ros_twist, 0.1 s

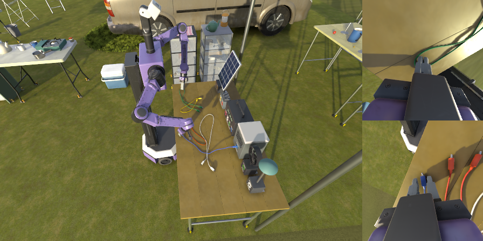R 196 -427 19, -19 32 -93, 86 51 0, 24. L 290 140 17, -18 -37 -91, -50 -76 41, 2. Base. Camera 116 -1278 1154, 6 66 -75, 99 -15 -4

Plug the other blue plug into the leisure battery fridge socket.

right_twist: {linear: {x: 0.005, y: 0.005, z: -0.006}, angular: {x: 0.02, y: 0.02, z: 0.01}}
right_gripper: {position: 0.000}
left_twist: {linear: {x: 0.000, y: 0.000, z: 0.000}, angular: {x: 0.00, y: 0.00, z: 0.00}}
left_gripper: {position: 0.006}
cmd_vel: {linear: {x: 0.000, y: 0.000}, angular: {z: 0.00}}
